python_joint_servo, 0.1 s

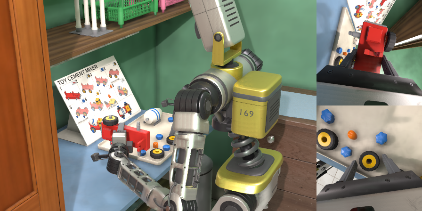R joints 37 65 -69 128 -132 63 25, 344 -201 24, 25 21 -94, 62 -78 0, 74. L joints -10 27 -9 115 -76 42 14, 403 87 148, 50 -87 0, 0 -1 100, 70. Torso joints 393. Base. Camera -505 1361 913, 47 -79 -38, -86 -50 -1
right.servo_j([0.645, 1.137, -1.205, 2.235, -2.302, 1.108, 0.443])
right.gripper.move(0.074)
left.servo_j([-0.166, 0.465, -0.159, 2.013, -1.333, 0.738, 0.249])
left.gripper.move(0.070)
torso.move(0.393)
base.move(0.000, 0.000, 0.000)

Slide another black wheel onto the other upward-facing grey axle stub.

right.servo_j([0.638, 1.134, -1.208, 2.229, -2.312, 1.100, 0.444])
left.servo_j([-0.166, 0.464, -0.158, 2.013, -1.330, 0.739, 0.247])
left.gripper.move(0.060)
